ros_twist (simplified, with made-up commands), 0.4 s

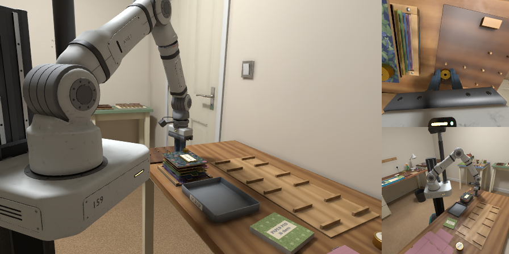R 120 534 20, 0 0 -100, -86 52 0, 23. Base. Camera 477 -403 363, -31 93 -22, 94 32 4

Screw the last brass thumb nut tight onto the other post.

twist: {linear: {x: -0.001, y: -0.022, z: 0.093}, angular: {x: 0.00, y: 0.00, z: 0.02}}
gripper: {position: 0.016}
cmd_vel: {linear: {x: 0.000, y: 0.000}, angular: {z: 0.000}}
